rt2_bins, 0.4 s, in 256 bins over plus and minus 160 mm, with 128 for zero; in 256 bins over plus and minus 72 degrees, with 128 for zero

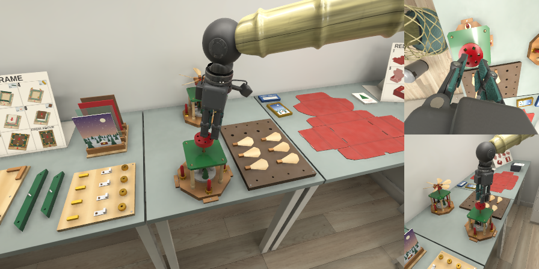R 562 64 223, 1 8 -100, 100 -7 0, 28. Camera 133 16 574, 74 13 -66, 17 -99 0

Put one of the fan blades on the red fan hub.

0 148 66 101 159 127 158 201
